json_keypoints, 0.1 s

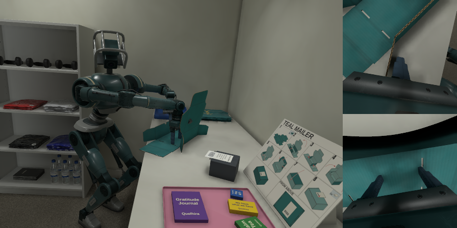R 546 14 15, 2 0 -100, 7 -100 0, 95. L 393 221 36, 29 -35 -89, -84 -53 -7, 0. Base. Camera 1107 -1132 502, -45 86 -25, 87 48 7
{"right": {"points": [543.7, 13.6, 134.8, 542.4, 71.2, 14.8, 550.2, -43.9, 15.0]}, "left": {"points": [358.3, 262.3, 142.7, 384.7, 215.2, 35.1, 401.6, 225.9, 36.4]}, "base": [0.0, 0.0, 0.000]}

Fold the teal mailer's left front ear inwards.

{"right": {"points": [541.8, 14.2, 117.0, 538.6, 69.5, -4.1, 548.2, -45.9, -1.7]}, "left": {"points": [389.2, 287.5, 135.2, 409.4, 238.9, 26.9, 425.4, 251.5, 26.2]}}
